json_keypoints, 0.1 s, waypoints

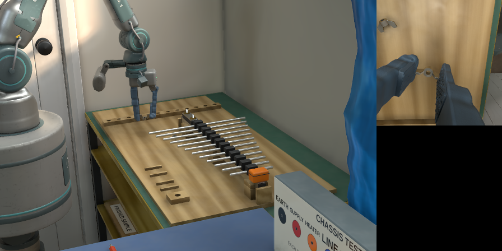R 411 134 82, 0 0 -100, -98 19 0, 30. Base. Camera 177 -1748 707, 19 92 -33, 97 -22 -5
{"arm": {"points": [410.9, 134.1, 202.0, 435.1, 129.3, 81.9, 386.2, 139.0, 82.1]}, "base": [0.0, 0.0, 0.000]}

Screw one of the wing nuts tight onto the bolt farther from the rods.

{"arm": {"points": [435.0, 127.7, 213.2, 455.8, 125.6, 93.2, 413.9, 129.6, 93.3]}, "base": [0.7, 0.3, 0.000]}
